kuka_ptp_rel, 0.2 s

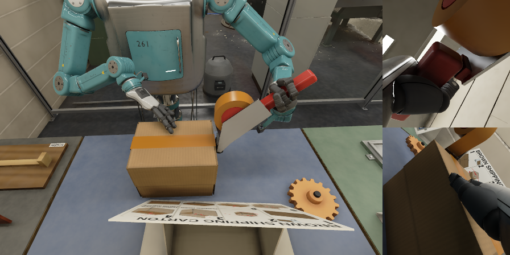R joints 29 26 -60 132 8 -75 24, 368 -4 151, 28 6 -96, 66 71 24, 29, tips 55 104 74, 27 143 97, 4 153 102. L joints 18 54 -31 90 48 64 -34, 528 349 357, 94 -2 35, 32 46 -83, 0, tips 39 -74 96, 19 -37 76, 5 -50 88. Torso joints 380. Base. Camera 839 125 616, -70 0 -71, 2 100 -2

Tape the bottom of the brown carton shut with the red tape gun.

R: GRIP(14.6)
L: PTP_REL {A1 -0.06, A2 0.04, A3 0.12, A4 0.41, A5 0.08, A6 -0.34, A7 -0.39}
